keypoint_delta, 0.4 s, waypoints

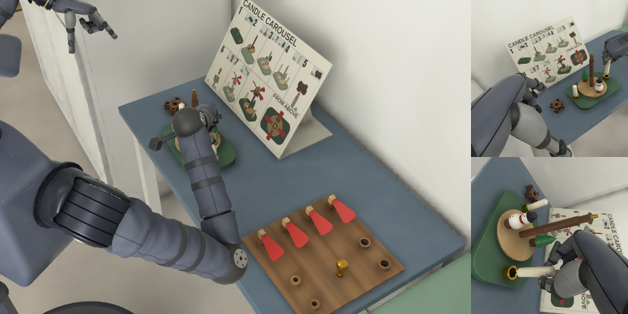R -65 962 1033, 42 88 21, -26 -10 96, 5, tips 15 31 124, 16 57 125, 7 45 63, -10 42 56, -22 42 51. L -385 809 1240, 28 90 -33, -94 17 -31, 72, tips 15 12 123, 15 -105 124, 6 -44 74, -10 -40 66, -21 -39 60. Base. Camera 1838, 0 71 71, 100 1 0

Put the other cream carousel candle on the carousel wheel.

R499506500499500506501501496t501511497i502489496m500500500r500499501l500500500 L501500500504499501496500498t500500500i500500501m500500499r500499501l500500501 B500500501
